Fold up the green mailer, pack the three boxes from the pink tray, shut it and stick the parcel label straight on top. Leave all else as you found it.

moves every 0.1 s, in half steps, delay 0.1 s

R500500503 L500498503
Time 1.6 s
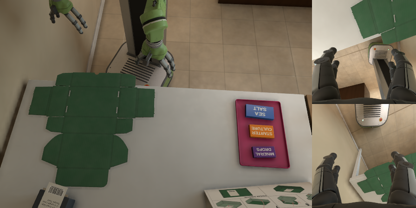C564 R399723464500600500591500458126t518426647i518574647m482574647r482426647e411689535 L496723407500600500409500542126t518574647i518426647m482426647r482574647e500686480

B500502505
B501507518
R502498501 B503514534
B504520549
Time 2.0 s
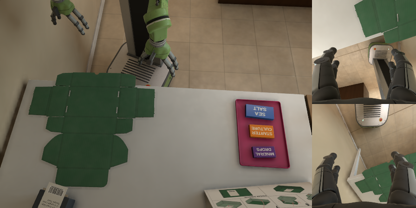C564 R402724461501600500592499461126t518426647i518574647m482574647r482426647e412689533 L501723408501600500408501539126t518574647i518426647m482426647r482574647e502686480

B504525560
B504528567
B505528567
B504525562
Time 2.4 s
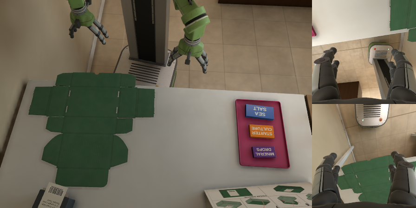C564 R427724444500600500598500478126t518426647i518574647m482574647r482426647e422689519 L534723410500600500402500522126t518574647i518426647m482426647r482574647e520686481

B503521553
B502516539
B502509522
hold
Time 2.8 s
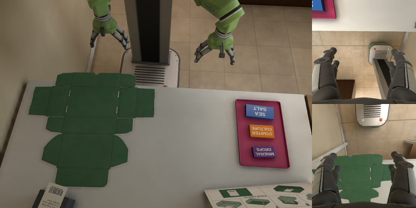C564 R448723436500600500600500492126t518426647i518574647m482574647r482426647e433689507 L559723417500600500400500508126t518574647i518426647m482426647r482574647e536686486

hold
hold
hold
hold
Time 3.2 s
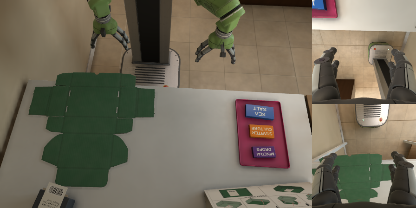C564 R447723436500600500600500493126t518426647i518574647m482574647r482426647e434689506 L559723417500600500400500507126t518574647i518426647m482426647r482574647e537686486

hold
R444510482497490524500t500505500i500495500m500495500r500505500 L458510463483506520500t500495500i500505500m500505500r500495500
R380520464493480550500t500510500i500490500m500490500r500510500e501498493 L410518424466514539500t500489500i500511500m500511500r500489500e502548486
R353516456494478558500t500511500i500488500m500488500r500511500 L396512400455516543500t500488500i500512500m500512500r500488500
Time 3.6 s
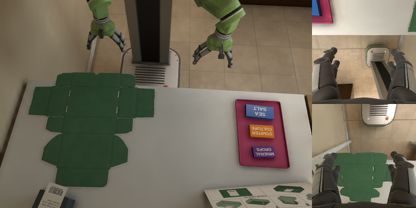C564 R439725433488599498599512498126t518429647i518571647m482571647r482429647e434689506 L553725411490599492401491511126t518571647i518429647m482429647r482571647e537687486

R351504457497478561500t500510500i500489500m500489500r500511500 L405500393449514540500t500490500i500511500m500511500r500489500
R354488460501478565500t500507500i500489500m500489500r500511500 L419486389443512535500t500493500i500511500m500511500r500489500
R360476465504478568500t500506500i500489500m500489500r500511500 L436474391438508528500t500495500i500511500m500511500r500489500
R367464466506480569500t500505500i500489500m500489500r500511500 L453464392435502520500t500495500i500511500m500511500r500489500
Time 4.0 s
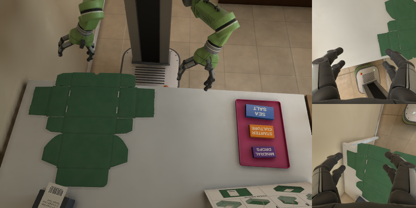C564 R406725424447585494584553514099t518442647i518556647m482556647r482443647e434691503 L533724387463584461408472528098t518558647i518444647m482444647r482556647e537698481

R376454465507480568500t500506500i500489500m500489500r500511500 L471456394431498514500t500494500i500511500m500511500r500489500
R386444463510480567500t500507500i500489500m500489500r500511500 L491450399431492509500t500493500i500510500m500510500r500490500
R395436461510480567500t500508500i500489500m500489500r500511500 L507446405434484503500t500492500i500504500m500504500r500496500
R411432456510480567500t500509500i500489500m500489500r500511500 L524444415436478497500t500491500i500504500m500504500r500496500
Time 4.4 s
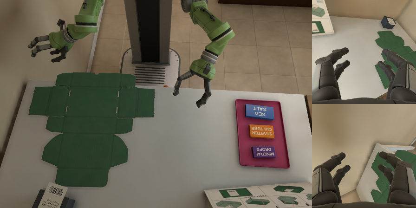C564 R379714416415552489547583529078t518449647i518543647m482543647r482456647e433695499 L527714363457554427410479537079t518551647i518456647m482456647r482544647e537705480

R423430451510480567500t500509500i500495500m500495500r500505500 L541444427437472493500t500495500i500501500m500501500r500499500
R440430444513476567500t500509500i500496500m500496500r500505500 L556446443440466490500t500497500i500512499m500512499r500488499
R452434436514474566500t500509500 L568448456445460487500t500502500i500501500m500501500r500499500
R468444427515468561500t500502500i500493499m500493499r500507499 L580454469452452485500t500497500
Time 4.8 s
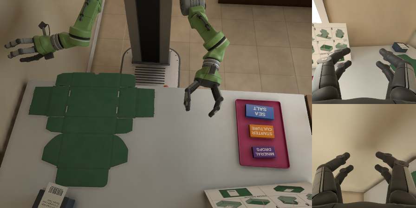C564 R363698404403509477498591542060t518460647i518536647m482536647r482464647e432699495 L537702347477518404403498523066t518544647i518462647m482462647r482538647e536710480

R481458422516466554500t500510498i500482496m500482496r500518496 L584462483459450483500i500496500m500496500r500504500
R492478437515472540500t500502499i500498499m500498499r500502499 L566472497469460486500
R500494455512478526500t500502500i500505501m500505501r500495501e494522492 L546482506481472491500
R503498466510480516500i500510502m500510502r500490502 L536490510487478494500
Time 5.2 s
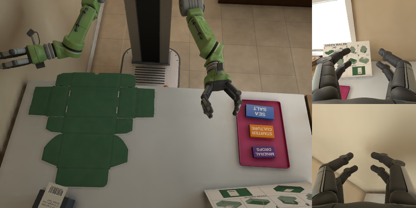C564 R360690389411481458460578548043t518467646i518526645m482526645r482474645e430702491 L553694343508494400401510492066t518542647i518459647m482459647r482541647e535712480

R504498469510482516500 L536492510488478495500
R504500469510484516500 L535492509488480495500
R505506464511484515500 L536494510490480494500
R513512458517480515500 L546494517491474495500
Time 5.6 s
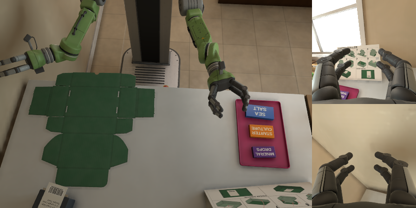C564 R360690381420474446446569548052t518466647i518534647m482534647r482466647e429705490 L561693345522486403404513477066t518541647i518459647m482459647r482541647e535712481

R521518455519476514500 L554496523491468495500
R524518455519474514500 L554494529490466494500
R538524451525470517500 L549498529492466491500
R563530441532460521500 L539510529498468487500
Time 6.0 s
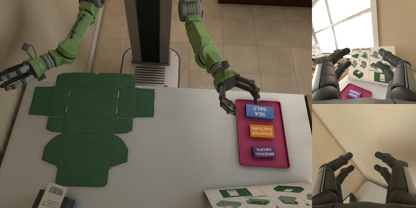C564 R365694370433475430431556546052t518466647i518534647m482534647r482466647e427705488 L572693349541479411412515455066t518541647i518459647m482459647r482541647e535720480

R580536440537454522500 L509522514506482487500
R582542449537456522500 L465530482516512488500
R578546462535460520500 L434534460523534489500
R564540476529468515500 L434532466521534492500
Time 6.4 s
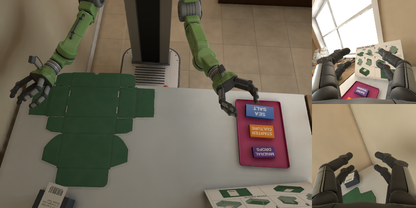C564 R382704357461489409412532534052t518466647i518534647m482534647r482466647e427705488 L570698348541481411415527455066t518541647i518459647m482459647r482541647e534721480

R547530488522474511500 L446526482517526493500
R539526495518478510500 L454524489515522495500e500486503
R537524495516480509500 L457524491514522496500e500484500
R537526495516482509500 L458524490514522496500
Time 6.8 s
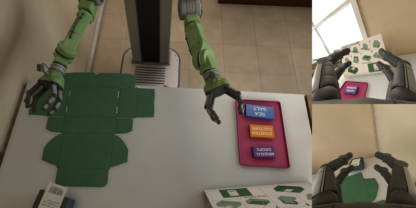C564 R393711353478501402404519522052t518466647i518534647m482534647r482466647e427703489 L558704344523491403410535476066t518541647i518459647m482459647r482541647e534719481

R537530498516480509500 L458530493515522495500
R538532502518480510500 L457532497515522495500
R537530503518480510500 L455532500517522496500
R537534506519480509500 L453530502518522495500
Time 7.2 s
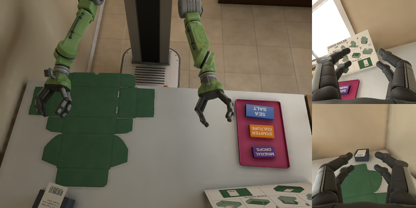C564 R401718352492513401401510510052t518466647i518534647m482534647r482466647e427702489 L549712342507502400409540494066t518541647i518459647m482459647r482541647e534716481

R539538507520478510500e498502496 L452536503519524493500
R554552518528468517500e498508496 L436556513528534493500e501494498
R568566528537456522500e498494493 L421576526539542492500e501490498
R573544529537450525500 L417570536543546490500
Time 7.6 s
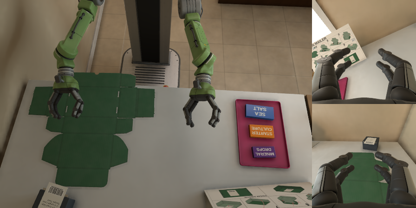C564 R413729355509531405400500490052t518466647i518534647m482534647r482466647e427702489 L536723344487520403412543521066t518541647i518459647m482459647r482541647e534717481

R568522528534446525500 L422562540545548489500
R557502532534446528500 L430534543544550486500
R544500541536448529500 L441514546546548484500
R527496551536450532500 L461500554547544480500
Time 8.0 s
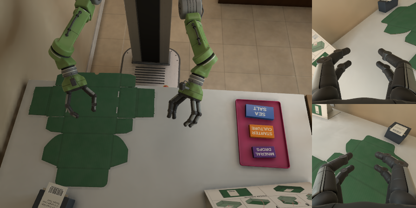C564 R427735362533558425413488453052t518466647i518534647m482534647r482466647e426697484 L519735353460551424431538562066t518541647i518459647m482459647r482541647e535714478

R509494559536452535500 L483498562549538474500
R490488563535454539500 L511494569549534469500
R472482566535456542500 L534488570547528462500
R453474565535460544500 L558478567545524455500
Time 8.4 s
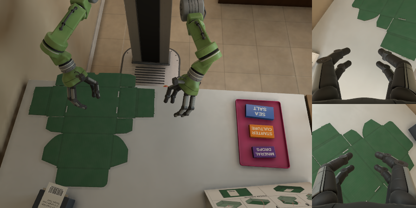C564 R427735375534583456438484423052t518466647i518534647m482534647r482466647e425689479 L517735367457580458458524588066t518541647i518459647m482459647r482541647e535708469

R446472559531464543500 L569472558539518452500
R463480536520478528500 L550478534525510469500
R487490515509492511500 L522490514
hold
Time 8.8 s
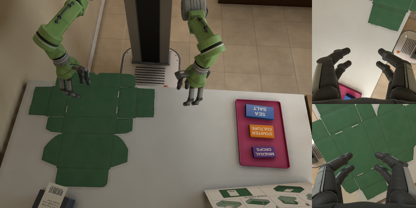C564 R418731386519596477459487410052t518466647i518534647m482534647r482466647e424682475 L528731377476595480474513596066t518541647i518459647m482459647r482541647e536699462

hold
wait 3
L500498503
R502498504
hold
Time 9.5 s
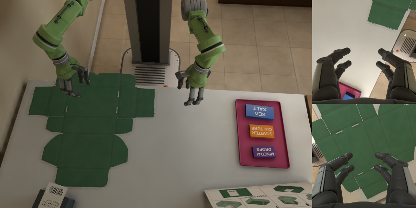C564 R418731386519596478459487410052t518466647i518534647m482534647r482466647e424682474 L528731378477596481474512596066t518541647i518459647m482459647r482541647e536699461

L500498503
hold
B503500500
R499500502 B513499502
B523498503
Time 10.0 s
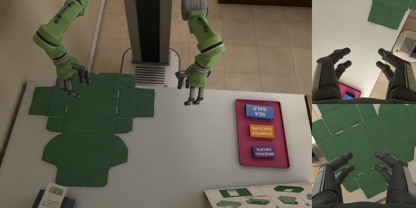C564 R419731386519596478459487410052t518466647i518534647m482534647r482466647e425682474 L528731377477595481474513596066t518541647i518459647m482459647r482541647e536699461

B526497503
L498506493501500498500 B520498502
L498500499
hold
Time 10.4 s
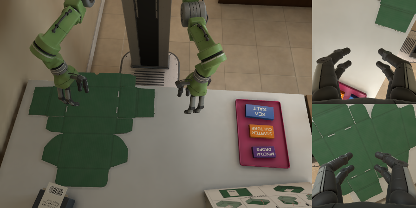C564 R418732374519596479460488409052t518466647i518534647m482534647r482466647e423682464 L528732367478596482473512595066t518541647i518459647m482459647r482541647e534699452

hold
hold
hold
hold
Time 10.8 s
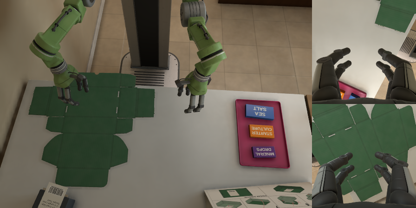C564 R418730377519596478460487409052t518466647i518534647m482534647r482466647e423682465 L528730370478595480473513595066t518541647i518459647m482459647r482541647e534699453

hold
hold
hold
hold
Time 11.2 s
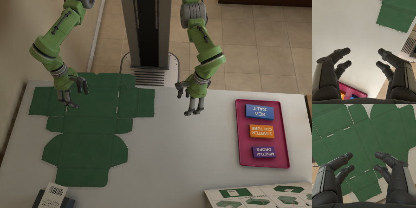C564 R418732374519596479460488409052t518466647i518534647m482534647r482466647e423682464 L528732367478596482473512595066t518541647i518459647m482459647r482541647e534698452

R502498507 L502498507
R502512501e500512494 L499512502e500512494
R500530497e500530494 L498530499e500528494
R498546499e500542497 L500546497e500542497
